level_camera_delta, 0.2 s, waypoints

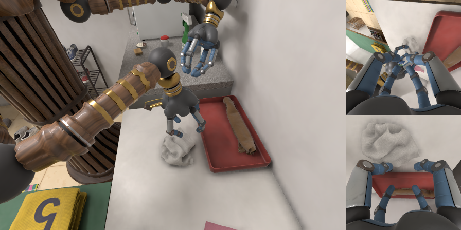R 34 499 407, 27 96 0, 62 -17 76, 84, tips 0 -52 179, 52 0 179, 0 52 179, -52 0 179. L 58 360 570, -40 74 -54, 44 67 59, 31, tips 0 25 179, 26 0 179, 0 -25 179, -25 0 179. Base. Camera 1419, -4 74 68, 100 5 0

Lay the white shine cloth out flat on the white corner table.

R501512503501507501501t500499500i500500500m500500500r500500500 L500500500501501501499t500499500i501500500m500501500r500500500 B500500500
